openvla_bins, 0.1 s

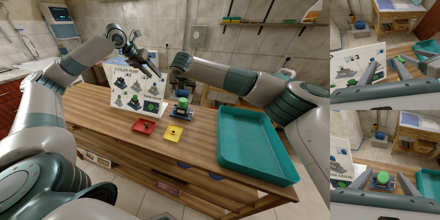R 115 -120 654, 21 18 96, 95 20 -24, 90. L -59 -199 632, 51 33 80, 81 13 -57, 62. Camera 1382, 0 -77 -63

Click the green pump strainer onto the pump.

done
